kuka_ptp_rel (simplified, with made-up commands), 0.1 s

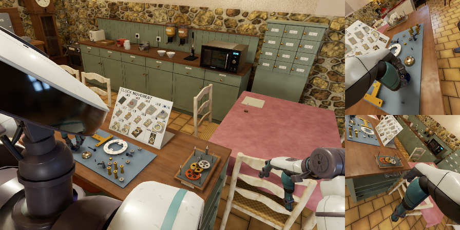R joints 10 55 26 124 75 -89 -10, 495 -456 251, 0 0 -100, 87 50 -1, 119, tips 21 -14 152, 30 130 154, 6 130 155. L joints 58 66 -51 70 112 -73 -82, 648 568 56, 0 1 -100, -32 95 0, 15, tips 21 -40 153, 34 -76 155, 9 -76 155. Torso joints 542. Base. Camera -108 -245 837, 83 25 -50, 30 -95 3

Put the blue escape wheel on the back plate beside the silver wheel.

L: GRIP(7.3)
L: SET_thumb({thumb_x 0.0, thumb_y -3.0, thumb_z 0.0})
L: SET_index({index_x 0.0, index_y 4.0, index_z 0.0})
L: SET_middle({middle_x 0.0, middle_y 3.0, middle_z 0.0})
